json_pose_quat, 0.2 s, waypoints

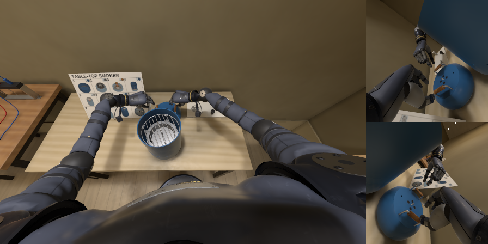R 595 -42 129, 37 29 -89, 16 92 36, 13, tips 15 26 123, 16 65 124, 6 44 73, -10 40 65, -21 39 59. L 606 106 142, 30 -39 -87, 2 91 -40, 17, tips 15 -24 124, 15 -69 125, 6 -43 74, -10 -40 66, -22 -40 60. Base. Head -10 60. Camera 116 -12 738, 49 -9 -87, -17 -98 0
{"right": {"position": [0.595, -0.042, 0.129], "rotation": [0.171, 0.110, 0.965, 0.168], "gripper": 0.013, "thumb": [0.015, 0.026, 0.123], "index": [0.016, 0.065, 0.124], "middle": [0.006, 0.044, 0.073], "ring": [-0.010, 0.040, 0.065], "little": [-0.021, 0.039, 0.059]}, "left": {"position": [0.606, 0.106, 0.142], "rotation": [0.152, -0.022, 0.967, -0.205], "gripper": 0.017, "thumb": [0.015, -0.024, 0.124], "index": [0.015, -0.069, 0.125], "middle": [0.006, -0.043, 0.074], "ring": [-0.010, -0.040, 0.066], "little": [-0.022, -0.040, 0.060]}, "base": [0.000, 0.000, 0.000], "head": [-0.174, 1.048]}

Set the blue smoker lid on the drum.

{"right": {"position": [0.595, -0.041, 0.130], "rotation": [0.171, 0.110, 0.964, 0.168], "gripper": 0.018, "thumb": [0.015, 0.024, 0.124], "index": [0.015, 0.070, 0.125], "middle": [0.006, 0.044, 0.074], "ring": [-0.010, 0.040, 0.066]}, "left": {"position": [0.613, 0.079, 0.132], "rotation": [0.143, 0.040, 0.969, -0.198], "gripper": 0.018, "index": [0.015, -0.070, 0.125], "middle": [0.006, -0.043, 0.075], "ring": [-0.010, -0.040, 0.067], "little": [-0.021, -0.040, 0.060]}, "head": [-0.172, 1.045]}
